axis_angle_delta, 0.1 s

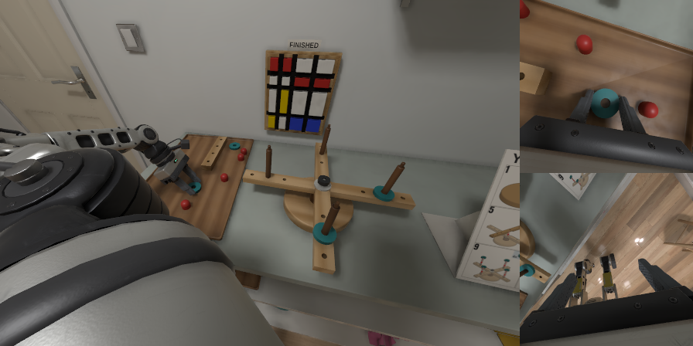R 363 -178 269, 0 0 -100, 0 -100 0, 110. L 213 547 22, 34 -36 -87, -72 -69 0, 45. Base. Head 49 41. Camera 95 64 470, 49 57 -66, 76 -65 0

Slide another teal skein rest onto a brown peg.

left position: 0.1 -0.1 1.0; gripper: 3.6
base: 0.0 0.0 0.0
